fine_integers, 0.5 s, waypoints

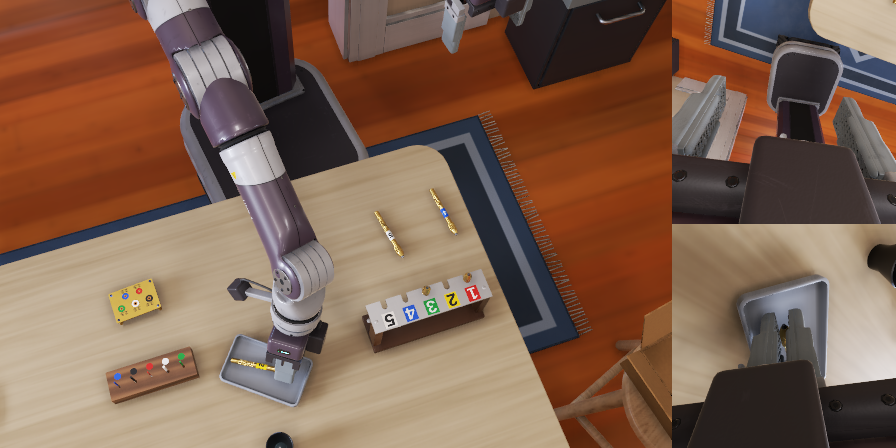R 676 -245 21, 27 -29 -92, 69 -61 39, 10. L 424 188 285, 0 0 -100, 0 -100 0, 94. Camera 934 -298 1179, -35 18 -92, 45 90 0
67583,-24550,2130,25150,11178,1917,971,42397,18809,28456,31402,-8,34,9400

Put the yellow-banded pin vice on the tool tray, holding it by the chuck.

67537,-24439,3164,25120,11152,1919,1971,42431,18808,28471,31402,-7,18,9400
